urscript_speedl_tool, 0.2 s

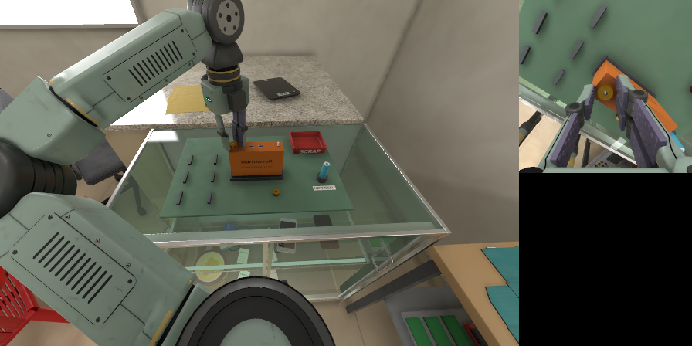R -68 296 394, 1 100 0, 76 -1 65, 27. Base. Head -3 47. Camera 434, 0 73 69, 100 0 0

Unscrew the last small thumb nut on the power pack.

speedl(in_tool([-0.001, 0.001, -0.002, 0.00, -0.01, 2.05]), a=5)
rq_move(198)
set_base([0.000, 0.000, 0.00])
set_head([0.00, 0.00])
